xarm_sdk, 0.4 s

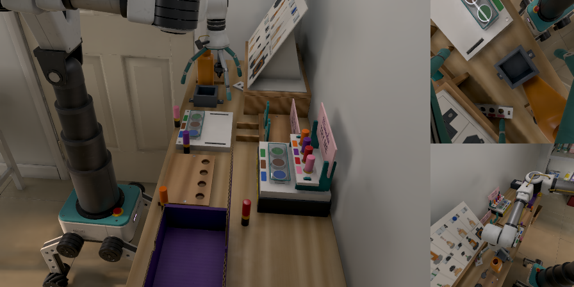R 474 119 897, 4 -10 -99, -39 91 -11, 175, tips 0 -124 183, 107 62 182, -107 61 183. Base. Camera 572 -964 1486, -8 79 -61, 99 10 1
arm.set_servo_cartesian([474.1, 119.2, 897.1, -173.6, -0.3, -156.7])
arm.set_gripper_position(850)
arm.move_thumb(0.0, -124.4, 182.8)
arm.move_index(106.9, 62.1, 182.4)
arm.move_middle(-106.7, 61.3, 182.6)
base.move(0.0, 0.0, 0.0)

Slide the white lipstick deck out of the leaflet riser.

arm.set_servo_cartesian([478.5, 121.4, 859.3, -173.6, -0.2, -156.7])
arm.set_gripper_position(849)
arm.move_thumb(0.0, -124.5, 182.7)
arm.move_index(107.4, 62.5, 182.0)
arm.move_middle(-107.6, 61.8, 181.9)
base.move(0.1, 0.1, 0.0)
